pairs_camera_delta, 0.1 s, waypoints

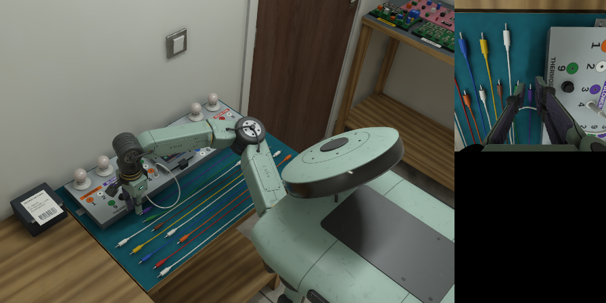R -280 166 1510, -4 71 71, -71 -52 48, 18. Base. Camera 2112, 5 -71 -70

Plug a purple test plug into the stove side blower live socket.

position x=+1 y=+2 z=+3 | base forward=+0 left=+0 turn_left=+0.0
